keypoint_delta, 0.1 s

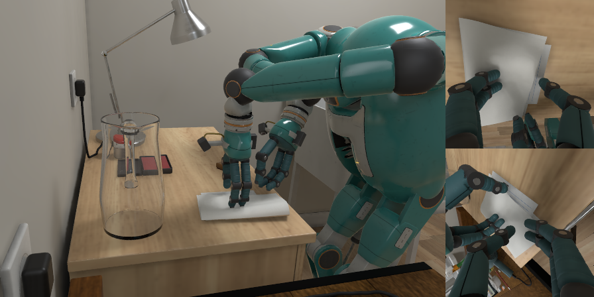R 108 328 793, -42 82 -40, 58 58 57, 14, tips 0 -16 146, 12 16 147, -12 15 146. L 37 346 766, -2 100 8, -26 -8 96, 63, tips 0 41 145, 12 -40 147, -12 -38 147. Camera 372, 1 31 95, 100 -5 0

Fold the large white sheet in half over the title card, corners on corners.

R499513499498497497503503502t500500499i500500500m500500500 L500501500498499504500501496t500500500i500501500m500498500
